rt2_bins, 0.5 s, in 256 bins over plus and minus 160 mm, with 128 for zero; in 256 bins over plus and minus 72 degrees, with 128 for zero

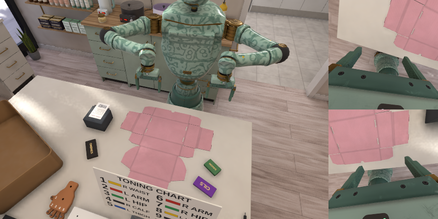R 472 -189 192, 15 0 -99, -1 -100 0, 110. L 469 191 191, 14 -1 -99, 0 -100 1, 110. Base. Camera 1241 49 938, -64 -13 -76, -18 98 -1

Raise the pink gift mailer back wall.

0 128 129 128 128 128 128 0 128 129 128 128 128 128 0 119 182 118
